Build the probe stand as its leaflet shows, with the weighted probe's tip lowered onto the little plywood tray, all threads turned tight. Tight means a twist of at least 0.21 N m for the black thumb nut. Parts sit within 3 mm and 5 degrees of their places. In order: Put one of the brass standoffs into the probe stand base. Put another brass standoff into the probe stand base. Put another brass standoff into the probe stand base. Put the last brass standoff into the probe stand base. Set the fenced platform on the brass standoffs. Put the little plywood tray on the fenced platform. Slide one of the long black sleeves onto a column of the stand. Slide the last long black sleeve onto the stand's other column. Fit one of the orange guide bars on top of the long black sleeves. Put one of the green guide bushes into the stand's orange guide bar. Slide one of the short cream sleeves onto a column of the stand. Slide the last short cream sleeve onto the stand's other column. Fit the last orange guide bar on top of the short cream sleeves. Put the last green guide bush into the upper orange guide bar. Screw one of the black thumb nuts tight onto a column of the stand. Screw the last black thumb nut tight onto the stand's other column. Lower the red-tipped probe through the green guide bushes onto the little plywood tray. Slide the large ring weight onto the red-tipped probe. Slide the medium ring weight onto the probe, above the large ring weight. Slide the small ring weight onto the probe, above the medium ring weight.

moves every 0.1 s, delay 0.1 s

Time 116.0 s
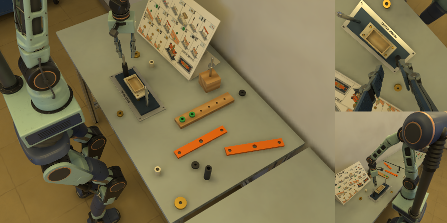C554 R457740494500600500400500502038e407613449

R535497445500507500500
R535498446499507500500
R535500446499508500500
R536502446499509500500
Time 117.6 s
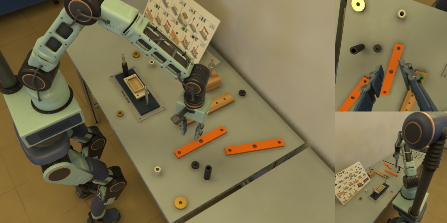C554 R519749401499600500412499548038e449633426

R533519451500503499500
R526522461
R517522476
R509515489
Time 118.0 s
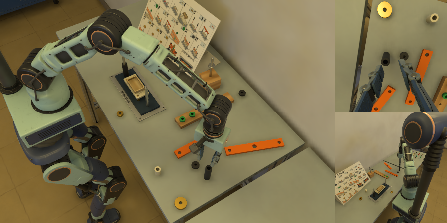C554 R530758383499600501414498551038e460648416

R503506497
R501501500499500499500
hold
hold
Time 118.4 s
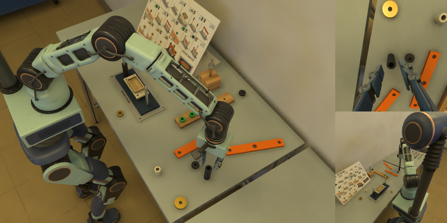C554 R531759383500600500414500550038e461649416

hold
R501511502e505505504
R502522503
R501526502
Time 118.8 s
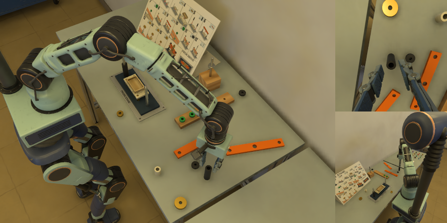C554 R531762383500600500414500550038e462650416

R500522500
R499513500
R500504500
R500500500
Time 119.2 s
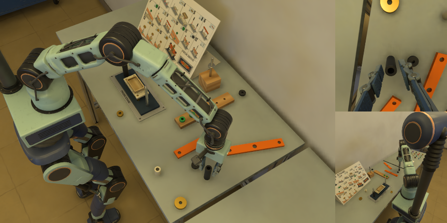C554 R531770383500600500414500550038e465654416

R500500500500500500476
hold
hold
hold
hold
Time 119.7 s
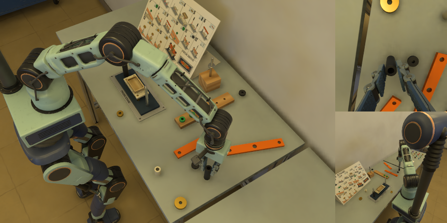C554 R531770383500600500414500550023e465654416

hold
hold
hold
R498491503
R494480508500501500500
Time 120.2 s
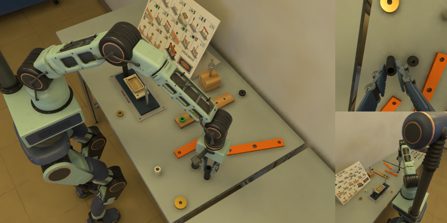C554 R531770384500600500414500550023e464653416

R485473521500503500500
R476472534500505500500
R472471542500507501500
R469470545500508501500
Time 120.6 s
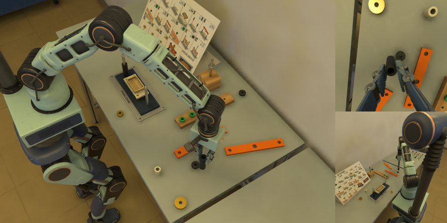C554 R523758394501600500417501555023e454638425

R468471545500509501500
R467472546500510501500
R467474547500511502500
R467475548501512502500
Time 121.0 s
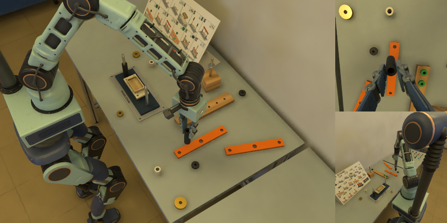C554 R509746414501600499425502567023e438624437

R467476548501511501500
R467477547500511501500
R466478548500511501500
R466480549501510501500
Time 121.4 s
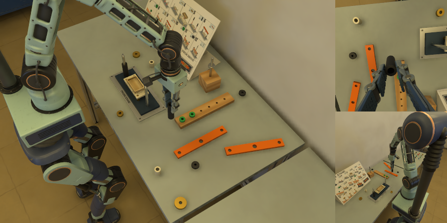C554 R494736435501600499438501578023e419616442

R465482549501509501500
R466483549500508502500
R471487543
R476493535501502501500
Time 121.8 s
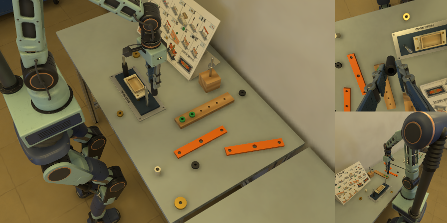C554 R479728456501600499448501585023e405612442

R485503522
R493511510
R498510503
hold
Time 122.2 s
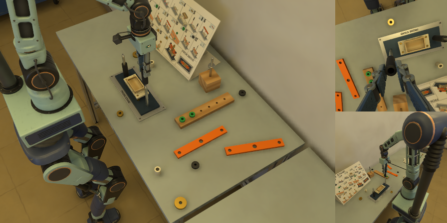C554 R474730464500600500449500586023e404612443

R500500500
hold
hold
hold
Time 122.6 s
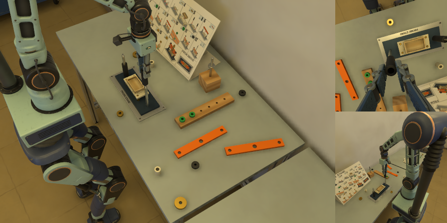C554 R474730464500600500449500586023e404612443

R500504498
R500510497
R500512498
R500512500
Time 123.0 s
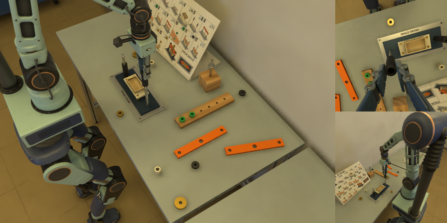C554 R474733463500600500449500586023e406612443

R500516500
R500522500
R500529500501500500500
R500534500
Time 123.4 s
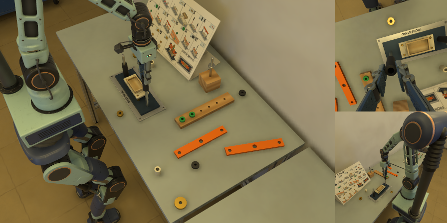C554 R474742463500600500449500586023e412614446

R500536500
R500535500
R500533500
R500530500
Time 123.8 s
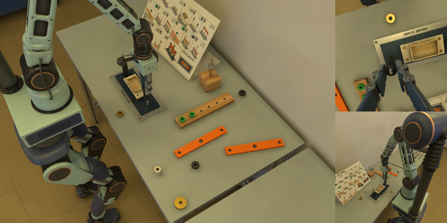C554 R474757463500600501449499586023e424618451

R500522500
R500513500
hold
R500501500
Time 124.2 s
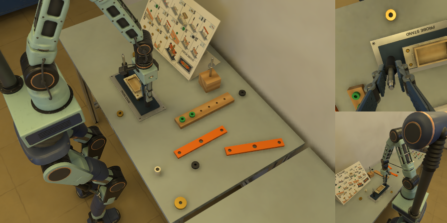C554 R474766463500600501449499586023e430621453

hold
hold
R500500500500500500510
R500500500500500500509
hold
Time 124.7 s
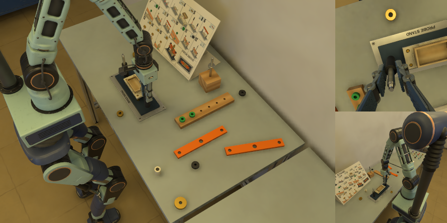C554 R474766463500600501449499586030e430621453

hold
R500494500
R500483500
R501468500
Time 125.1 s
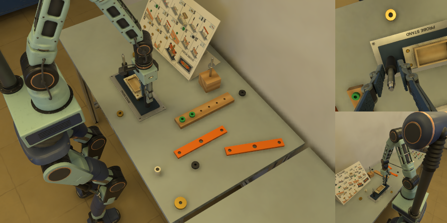C554 R474764463500600501449499586032e427620452

R501454500
R506452495500500500516
R514463488
R527480479
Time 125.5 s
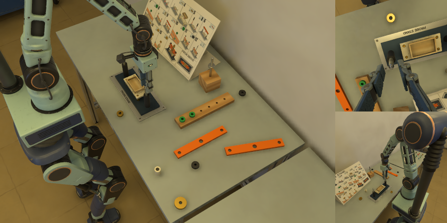C554 R476745462501600501449499586034e414614446

R538499469499500501500
R545514463
R545524464
R543528465
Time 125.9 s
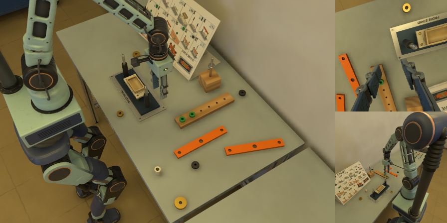C554 R493746448499600501449499586048e430620446

R542529465
R543530464
R543530465
R541531466
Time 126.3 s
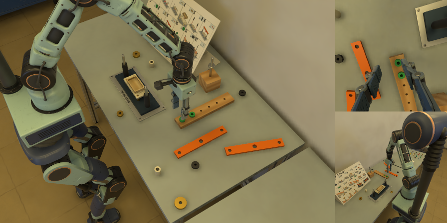C554 R511759433499600501449499586048e449633441

R538534468
R530532476
R518527486
R508518494
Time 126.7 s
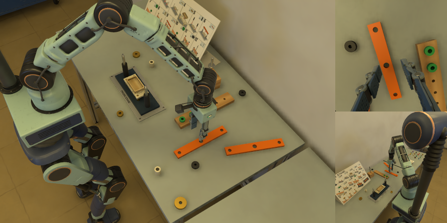C554 R526772421499600500449499586048e463646436

R503508498
hold
hold
hold
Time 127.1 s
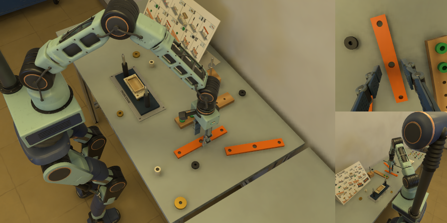C554 R527775420500600500449500586048e463648435

R501507501
R502514502
R502517502
R502515501
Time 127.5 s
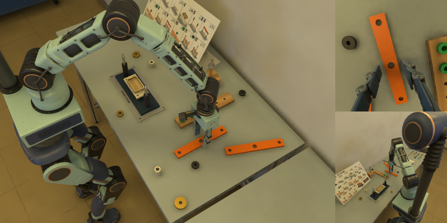C554 R528778421500600500449500586048e465649435

R501509500
hold
hold
R500499500500500500476
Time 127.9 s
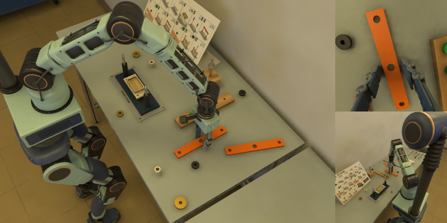C554 R528783421500600500449500586048e467652435

R500500500
hold
hold
hold
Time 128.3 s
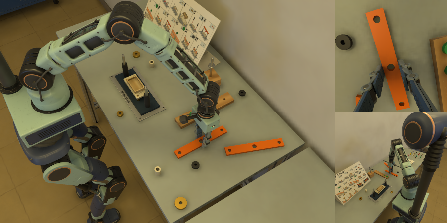C554 R528782421500600500449500586034e467652435

hold
hold
hold
R497490502500501500500
R493478506500503500500
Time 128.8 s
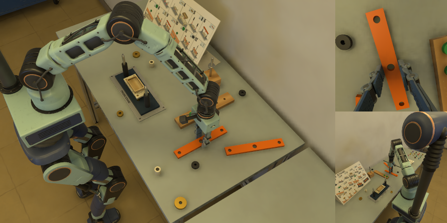C554 R528782421500600500449500586033e466651435

R484466514499507500500
R474461522499513500500e471466523
R468459529500518500500e465463526
R465459530500521501500
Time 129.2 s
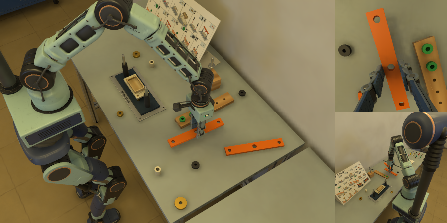C554 R519767428501600500462501593033e453636444

R465459530500524502500
R465459531500527501500
R464460532500529501500
R463462532500530501500
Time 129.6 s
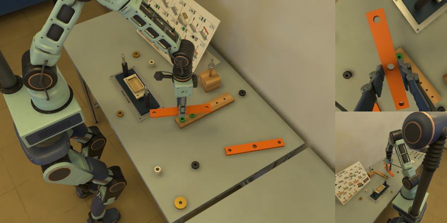C554 R504750441501600500500500600033e433623451

R461472533500533501500
R457483537500536501500
R455492539500536501500
R453495540500536501500
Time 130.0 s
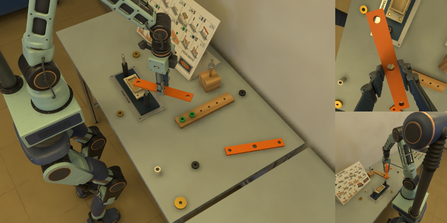C554 R486739457501600500548500587033e414615452

R453496540500533501500
R454497540501528501500
R458499536501519501500
R464502530500511501500
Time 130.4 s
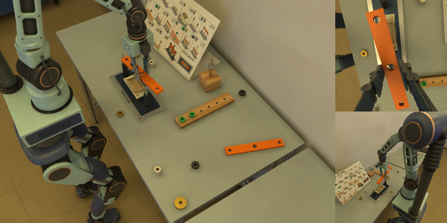C554 R468738472501600500580500560033e404612448

R475510521500505501500
R487515512
R496511504
hold
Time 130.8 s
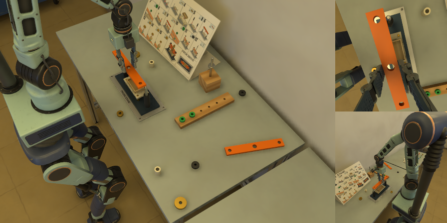C554 R456742482500600499586500551033e402612449

hold
hold
R505500503
R510500506501500500500
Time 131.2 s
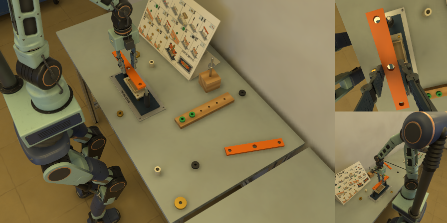C554 R456743482500600500586500551033e402612449

R511500506
R509501504
R505502503
R503503502
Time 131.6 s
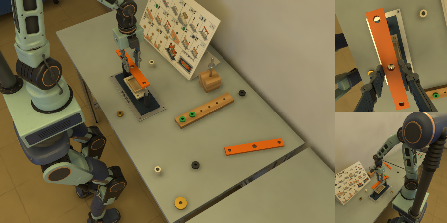C554 R460743484500600501586500551033e405613453

R501506500
R500510500
R500512500
R500514500
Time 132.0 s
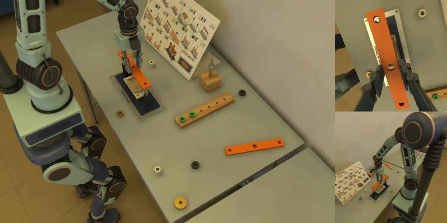C554 R461746484500600501586500551033e406614455

R500522500
R500529500
R500524500
R500514500
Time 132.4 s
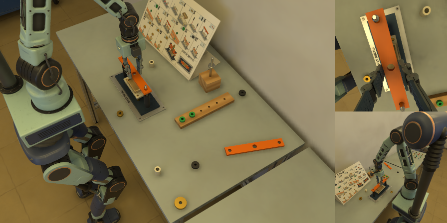C554 R461757484500600500586500551033e413617463

R500506499
hold
R500500500
hold
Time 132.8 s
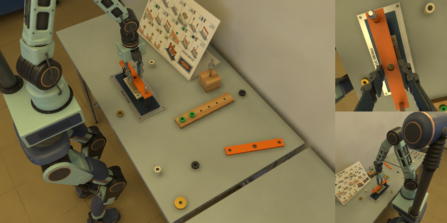C554 R461759484500600501586500551033e414618464

R500500500500500500510
R500500500500500500508
hold
hold
R500498500
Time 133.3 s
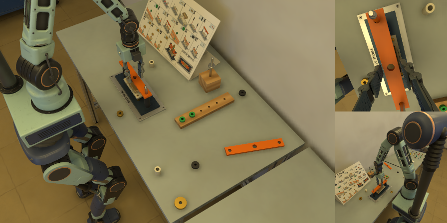C554 R461759484500600501586500551042e414618464

R501490500
R504483500500499500500
R514484499500496500497
R527490498500492500500
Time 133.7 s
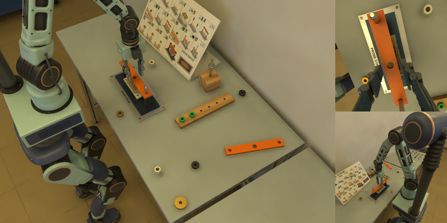C554 R462754484500600501585499553042e412616461

R542496494500485500500
R552500489500477500500
R554506480500470500500
R552512474500466500500
